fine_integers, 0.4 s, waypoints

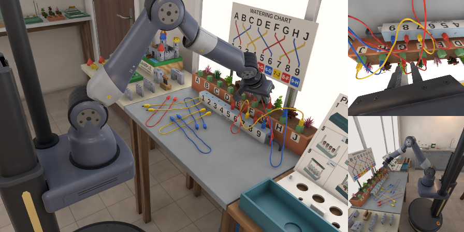R 693 -138 986, 63 8 -78, -23 97 -9, 26. Base. Camera -159 -787 1532, 48 70 -53, 83 -55 1
69333,-13839,98589,-3276,24367,-102,2579,0,0,0

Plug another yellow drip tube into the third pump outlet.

65649,-10622,99374,-8594,25403,-2783,2579,-4,-5,-5
